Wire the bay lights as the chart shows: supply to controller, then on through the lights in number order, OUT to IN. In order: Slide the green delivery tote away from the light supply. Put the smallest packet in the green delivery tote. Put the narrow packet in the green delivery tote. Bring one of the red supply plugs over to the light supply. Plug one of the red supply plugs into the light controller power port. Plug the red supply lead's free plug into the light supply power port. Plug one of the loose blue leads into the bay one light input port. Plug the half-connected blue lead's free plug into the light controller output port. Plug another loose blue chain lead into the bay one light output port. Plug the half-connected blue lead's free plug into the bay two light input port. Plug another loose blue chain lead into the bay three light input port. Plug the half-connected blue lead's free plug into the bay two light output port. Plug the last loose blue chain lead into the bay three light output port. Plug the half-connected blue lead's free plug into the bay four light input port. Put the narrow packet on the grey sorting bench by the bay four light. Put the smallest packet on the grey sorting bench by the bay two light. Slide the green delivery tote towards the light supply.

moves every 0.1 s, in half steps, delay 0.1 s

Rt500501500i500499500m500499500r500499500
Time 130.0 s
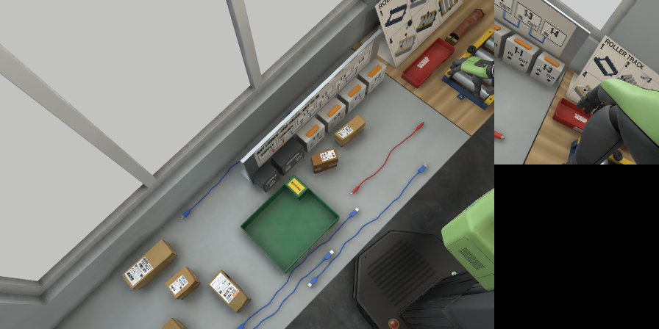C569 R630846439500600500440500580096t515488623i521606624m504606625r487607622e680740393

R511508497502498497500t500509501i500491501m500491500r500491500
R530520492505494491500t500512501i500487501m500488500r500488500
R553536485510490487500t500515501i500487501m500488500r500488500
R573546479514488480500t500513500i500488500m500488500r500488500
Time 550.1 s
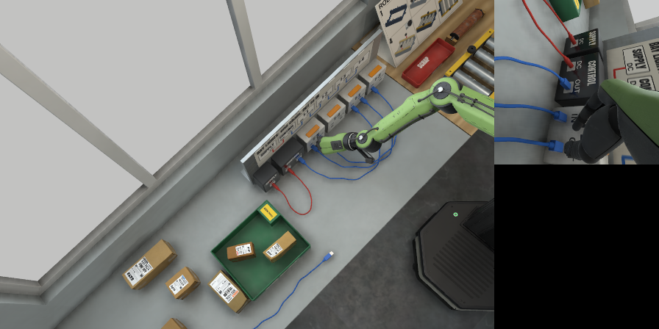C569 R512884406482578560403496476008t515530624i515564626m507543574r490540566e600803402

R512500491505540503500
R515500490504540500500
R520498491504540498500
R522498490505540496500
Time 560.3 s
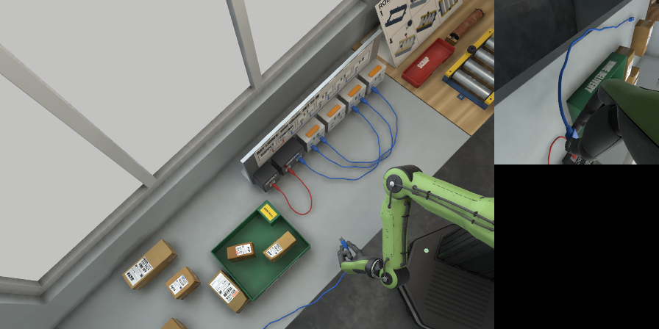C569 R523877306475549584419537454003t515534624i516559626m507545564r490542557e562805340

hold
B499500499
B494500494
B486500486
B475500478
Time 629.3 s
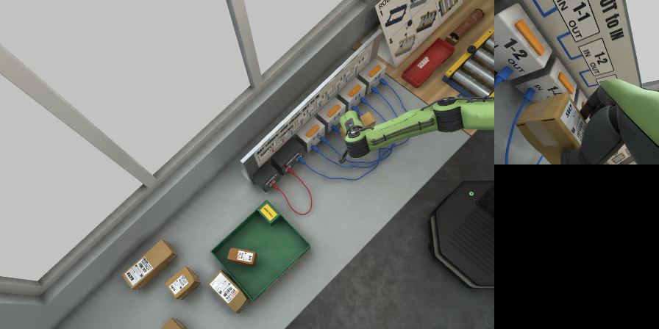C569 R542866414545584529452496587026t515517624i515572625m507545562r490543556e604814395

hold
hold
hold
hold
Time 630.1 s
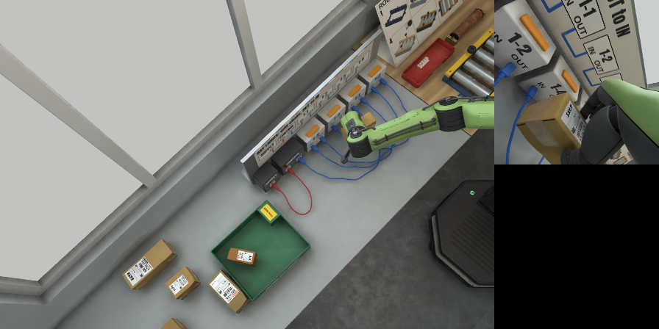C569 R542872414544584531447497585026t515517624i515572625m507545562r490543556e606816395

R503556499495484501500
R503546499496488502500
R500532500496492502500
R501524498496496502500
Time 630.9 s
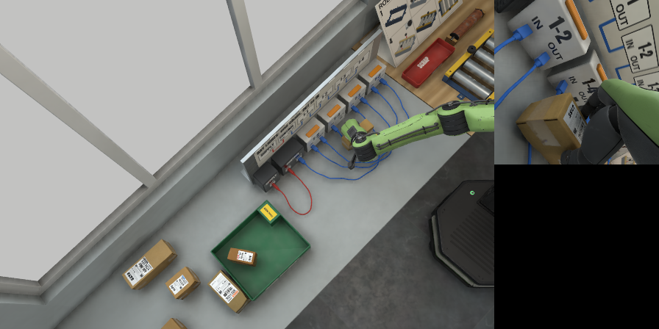C569 R542886415539587532438499578026t515517624i515572625m507545562r490543556e609820394

hold
hold
R500500500t500514498i502486497
Rt501500500i500499500
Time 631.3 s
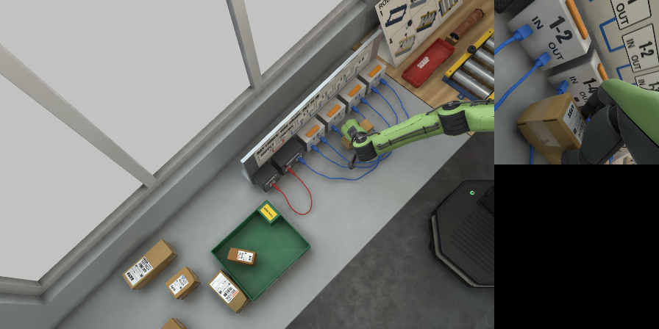C569 R542886415538587531438499578027t514517624i515572625m507545562r490543556e609820394

Rt500499500i500502500
Rt500498500i500503500
Rt500498500i500503500
Rt500494500i500508500m500499503r500499502
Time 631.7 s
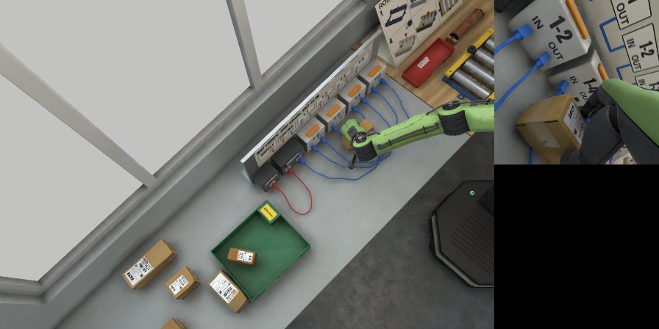C569 R542886415538587531438499578031t514514625i515575625m507545562r490543556e609820394

Rt501485499i500515500m500499506r500499505
Rt501489500r500497506
Rt500495500m500500506r500498506
Rm500500506r500499505
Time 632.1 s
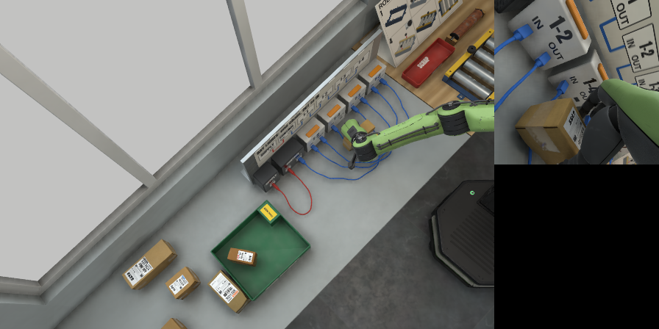C569 R542886415538587531438499578051t515501624i515590626m507544568r490540562e609820394

Rt500501500
hold
R500490500501500498500m500500501
R499470497505500496500
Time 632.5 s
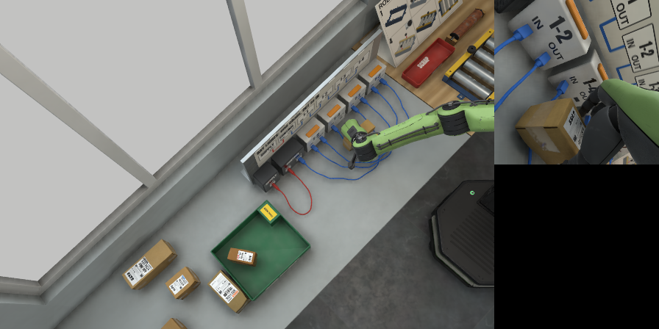C569 R542886415538587531438499578050t515502624i515591625m507544573r490540565e609820394

R499458497506500494500
R500460500506500494500
R500472500
R500486500
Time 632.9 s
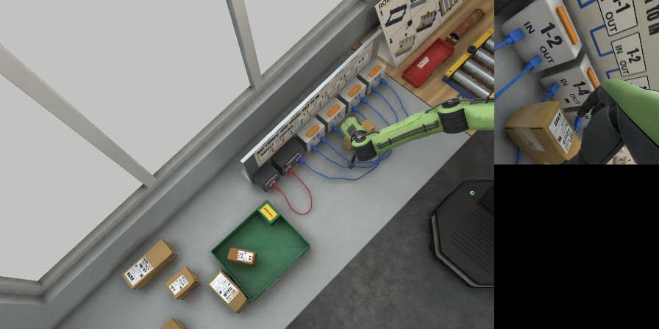C569 R542879415541584534438499578050t515502624i515591625m507544574r490540566e608818396

hold
hold
R499494495500506507500
R494492487498510515500
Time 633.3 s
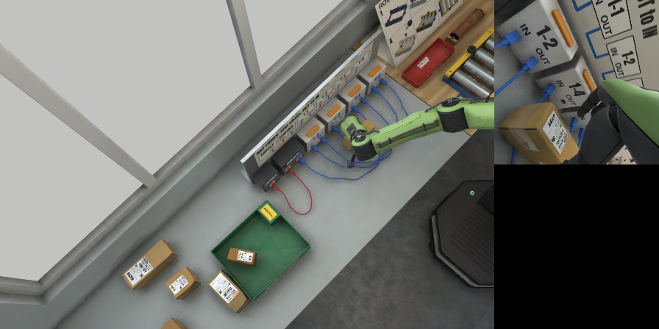C569 R542878415541584535438498578050t515502624i515591625m507544574r490540566e608818396

R492488479497516524500
R491488476497518528500
R490488473496520530500
R490490473495522532500
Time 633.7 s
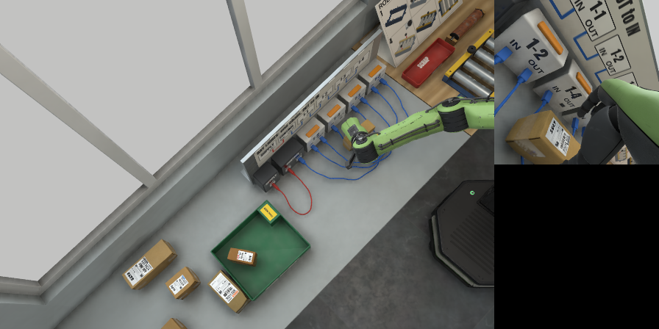C569 R540876410530591529448490585050t515502624i515591625m507544574r490540566e609819396

R490490473495522532500
R491490476493520531500
R491488476493520531500
R494488475493520531500
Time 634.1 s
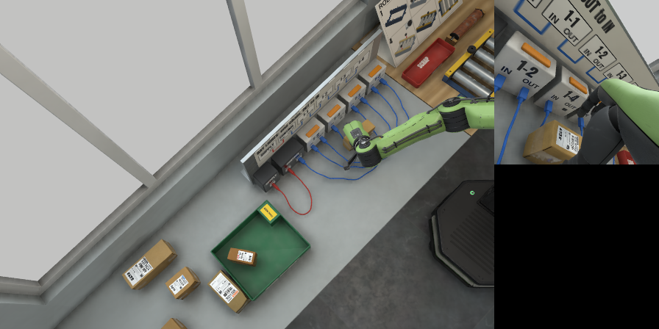C569 R537874405512597522465483592050t515502624i515591625m507544574r490540566e609820397

R494488475493520531500
R494488475491520530500
R494488475491520530500
R494486475491520530500
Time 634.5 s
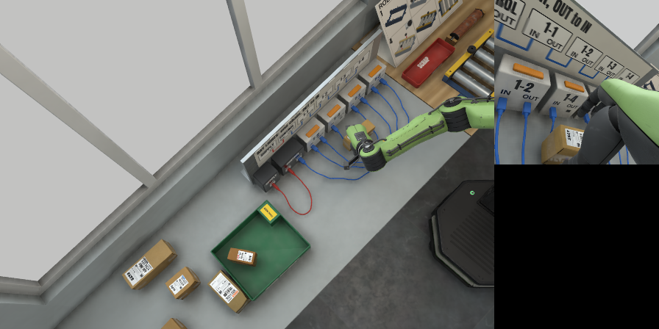C569 R535871400493598517483482597050t515502624i515591625m507544574r490540566e610820397

R494486478491518527500
R495488481492516525500
R498492485493512519500
R499494490495508513500
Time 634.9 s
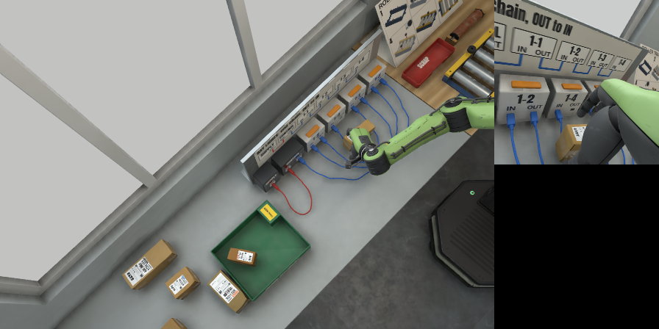C569 R533869395476596513498486599050t515502624i515591625m507544574r490540566e611821397

hold
hold
R500498500500500500500
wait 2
B504500500
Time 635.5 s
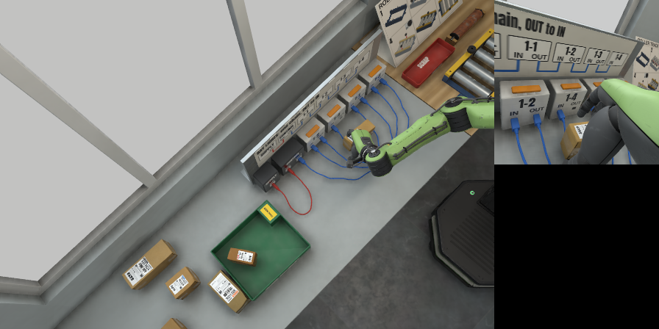C569 R533868394473595512501488599050t515502624i515591625m507544574r490540566e611821397

B511500500
B520500500
R496502495 B529500500
B537500500
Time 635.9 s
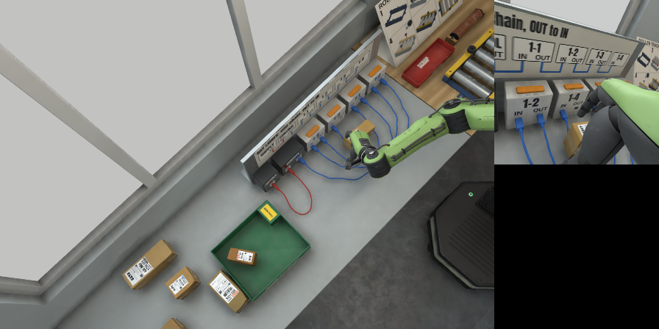C569 R529868391472595512501488599050t515502624i515591625m507544574r490540566e606821392

B544500499
B550500499
B556500499
B562500500
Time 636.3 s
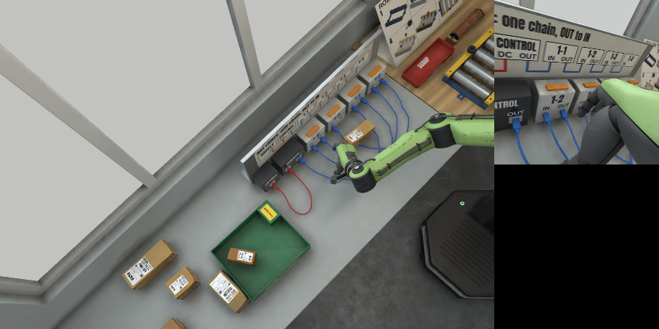C569 R515868378472595512501488599050t515502624i515591625m507544574r490540566e592821379

B567500499
B571500499
B574500499
B575500499
